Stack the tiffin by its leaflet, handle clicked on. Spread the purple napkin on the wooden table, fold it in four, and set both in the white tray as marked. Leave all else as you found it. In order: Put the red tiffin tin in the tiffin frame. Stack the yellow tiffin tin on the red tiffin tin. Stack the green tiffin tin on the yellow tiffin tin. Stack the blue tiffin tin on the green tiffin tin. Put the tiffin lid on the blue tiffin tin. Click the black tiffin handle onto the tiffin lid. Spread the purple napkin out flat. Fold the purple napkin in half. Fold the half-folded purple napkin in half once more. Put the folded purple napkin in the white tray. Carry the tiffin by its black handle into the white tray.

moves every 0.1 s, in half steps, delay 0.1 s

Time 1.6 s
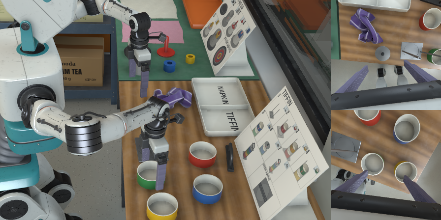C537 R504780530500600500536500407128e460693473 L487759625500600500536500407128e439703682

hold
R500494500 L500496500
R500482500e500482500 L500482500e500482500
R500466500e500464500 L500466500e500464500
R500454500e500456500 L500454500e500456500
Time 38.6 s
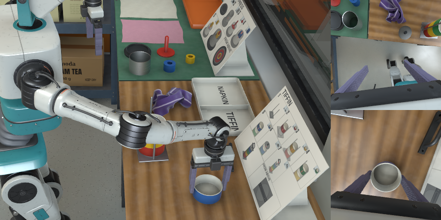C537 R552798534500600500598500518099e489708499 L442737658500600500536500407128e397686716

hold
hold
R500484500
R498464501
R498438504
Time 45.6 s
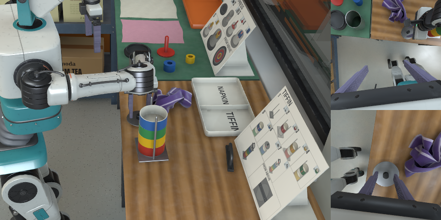C537 R489800631500600500598500518055e490707560 L440737662500600500536500407128e392688718

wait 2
R500500500500500500460
R500502500500500500460
R500502500500500500460
hold
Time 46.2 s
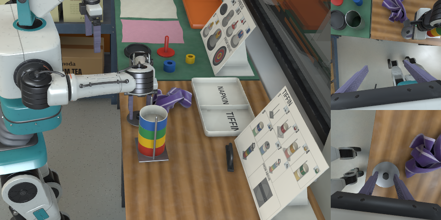C537 R489802631500600500598500518055e490708560 L440737662500600500536500407128e392688718

R500500500500500500463
hold
hold
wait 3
R500484500
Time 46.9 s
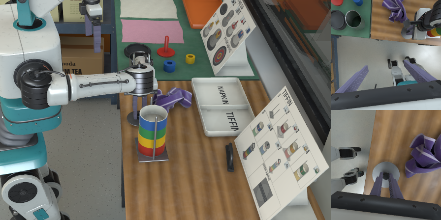C537 R489802631500600500598500518020e490708560 L440737662500600500536500407128e392688718

R500466500
R499442498
R502422496
R502406493e506448485
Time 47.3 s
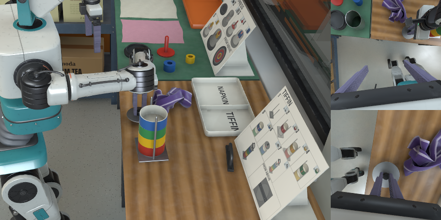C537 R489792631500600500598500518020e491702558 L440737662500600500536500407128e392688718

R502400490e503440485
R506400485e502442480
R506402479e501446476
R510404471
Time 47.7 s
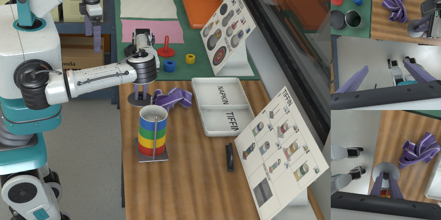C537 R490770628500600500598499518020e492689553 L440737663500600500536500407128e392688718

R512408464
R514416452
R519424439
R523440425
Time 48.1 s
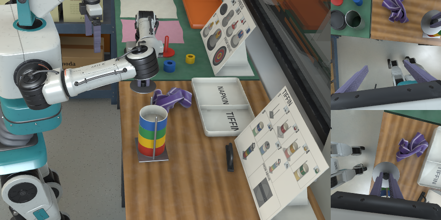C537 R492753620501600500598499518020e492683545 L440737663500600500536500407128e392688718

R527456414e500478419
R529470407e496484414
R529482407
R526502416
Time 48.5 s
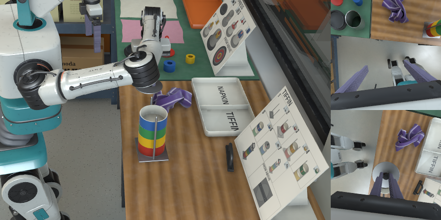C537 R498742602500600501598499518020e492678527 L440737662500600500536500407128e392688718

R522516429
R514526454
R506528479
R503518495
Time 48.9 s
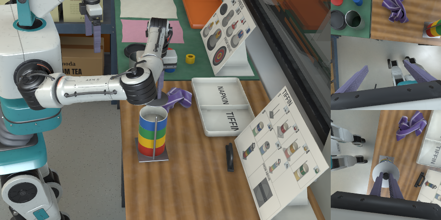C537 R503745587500600500598500518020e491682513 L440737662500600500536500407128e392688718

R502506499
hold
hold
R498516501
